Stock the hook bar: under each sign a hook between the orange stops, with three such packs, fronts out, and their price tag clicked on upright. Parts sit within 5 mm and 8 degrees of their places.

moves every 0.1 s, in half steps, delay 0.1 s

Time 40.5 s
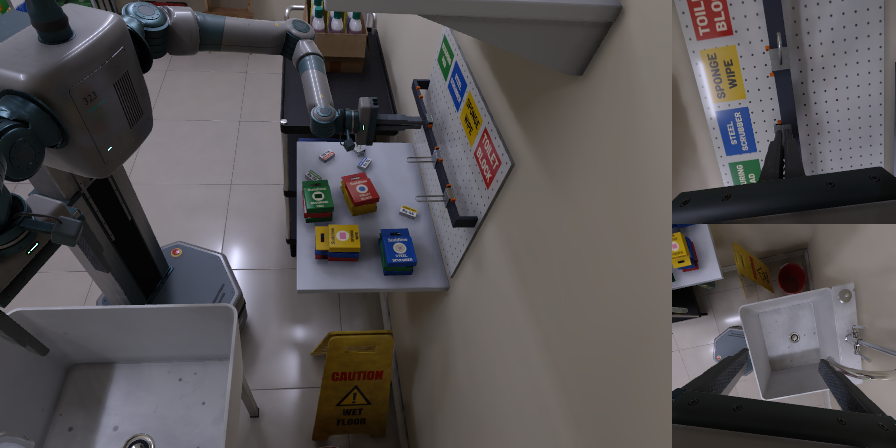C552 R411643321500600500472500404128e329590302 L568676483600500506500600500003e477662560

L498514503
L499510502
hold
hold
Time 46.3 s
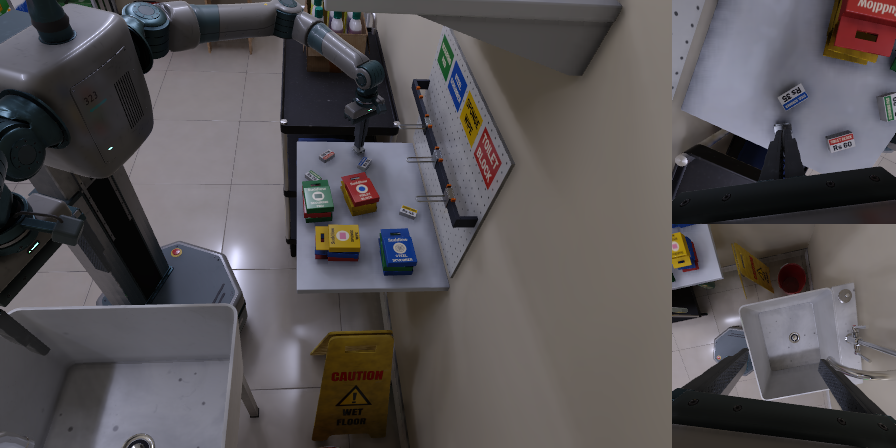C552 R411643321500600500472500404128e329590302 L533735526500600500422500438003e467653578

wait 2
L499494502500500497500
L502486504501502493500
L511472506502508481500
L524456509504514465500
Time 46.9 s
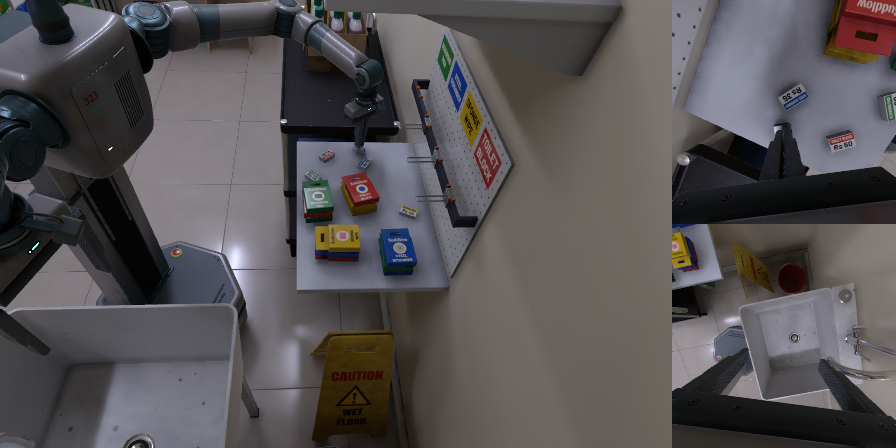C552 R411643321500600500472500404128e329590302 L534733527503600500421503439003e466653579

L540432504506522444500
L552410498511528427500
L561388484515532416500
L562372473520532409500
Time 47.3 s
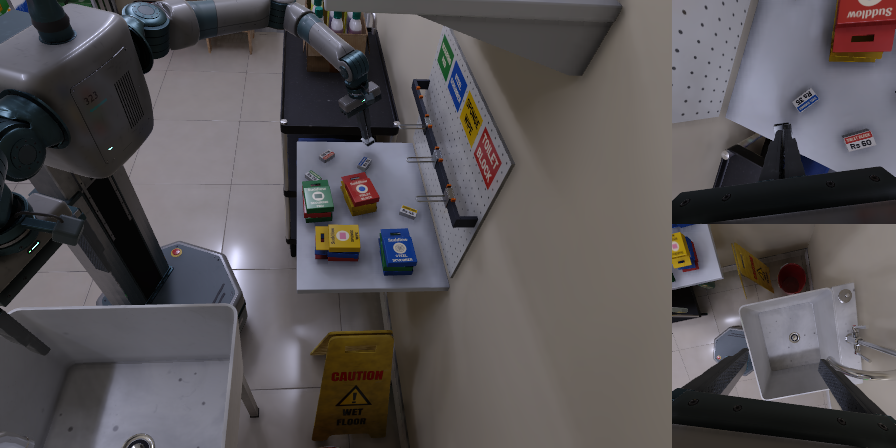C552 R411643321500600500472500404128e329590302 L541721527538592503420535451003e459649587

L563362465524530407500
L561356464527528407500e485500513
L560352463532526408500e496508502
L556348465534522408500e504510495
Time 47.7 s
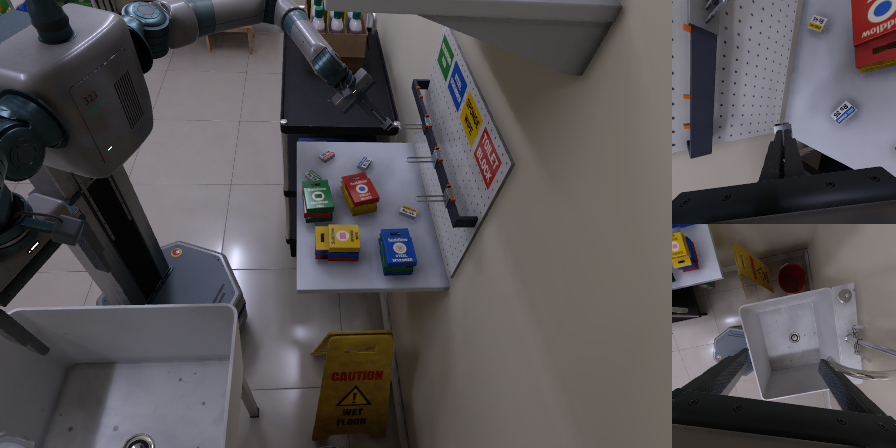C552 R411643321500600500472500404128e329590302 L552699522579561506442577471003e455649591

L548348469537516407500
L535352474536512412500
L524376483532508426500
L516404492524504443500
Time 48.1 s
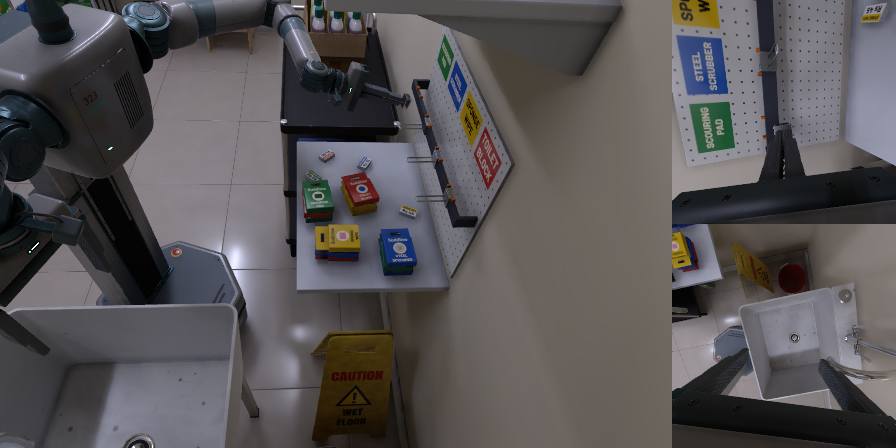C552 R411643321500600500472500404128e329590302 L559676517598517506484598492003e457652589

L511440499516502464500
L509470502508500481500
hold
L503496502
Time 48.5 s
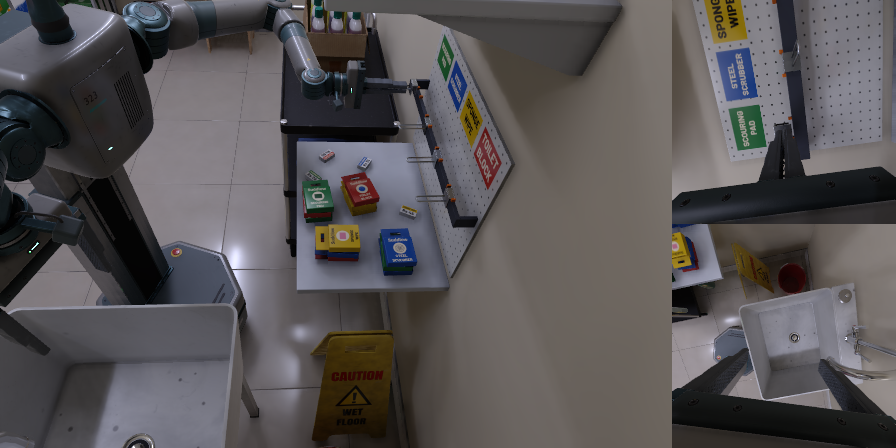C552 R411643321500600500472500404128e329590302 L560669517600501506499600499003e457654588

L500498503501500498500
hold
hold
hold
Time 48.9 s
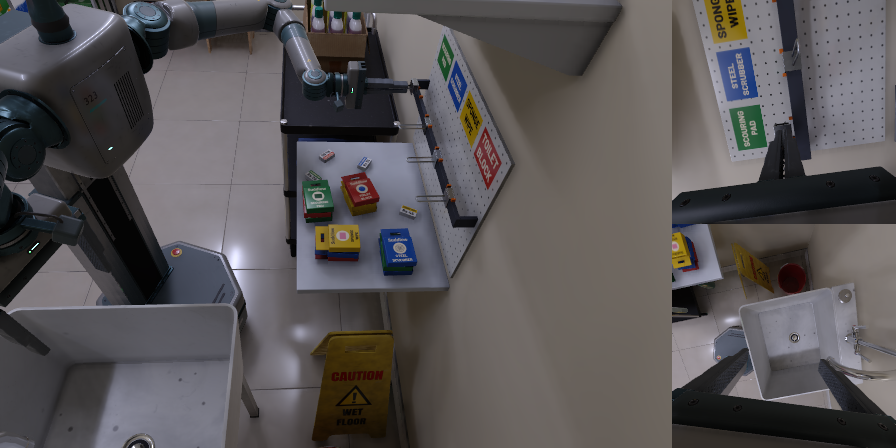C552 R411643321500600500472500404128e329590302 L561669517600500506500600500003e457654588

L509498502
L522500502
L524506501
L519514502
L514516501
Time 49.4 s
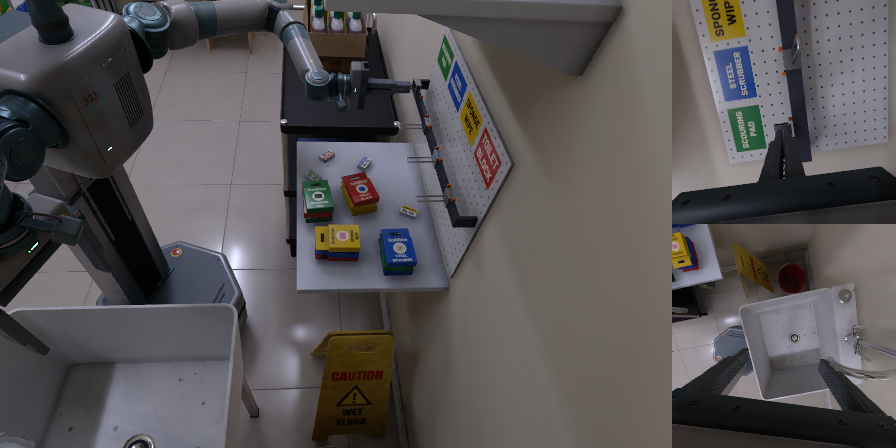C552 R411643321500600500472500404128e329590302 L564669517600500506500600500003e458654587

L513512503
L512508501
L509506502
L504508501e508496493
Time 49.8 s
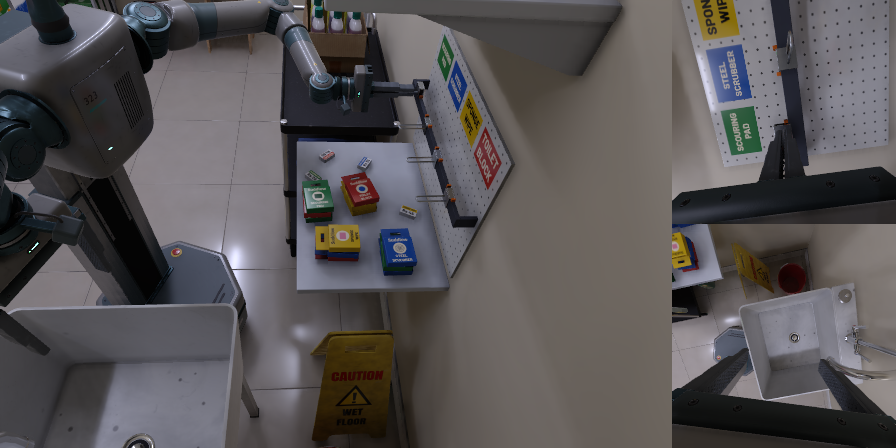C552 R411643321500600500472500404128e329590302 L566672517600500506500600500003e459655586

L502514501e506502492
hold
hold
L500502503
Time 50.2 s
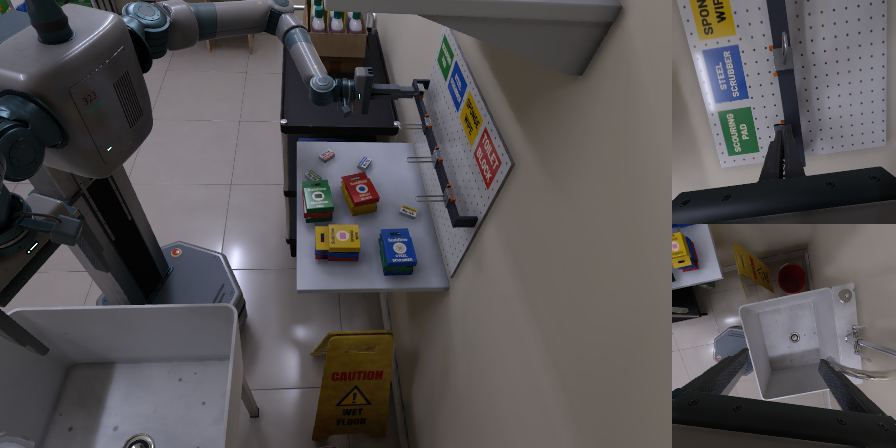C552 R411643321500600500472500404128e329590302 L566674517600500506500600500003e459655586

hold
hold
L500508503
L499516502
L499520502
